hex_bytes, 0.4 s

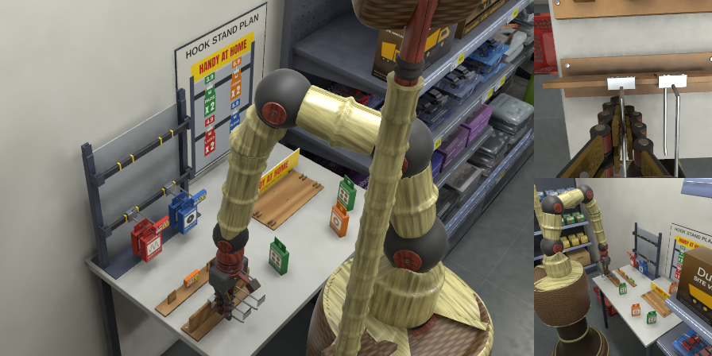R -27 1388 1069, -2 100 2, 63 0 78, 3. Camera 1447, 4 66 75, 100 -6 0

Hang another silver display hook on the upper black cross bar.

8127FC67B800800800FF0
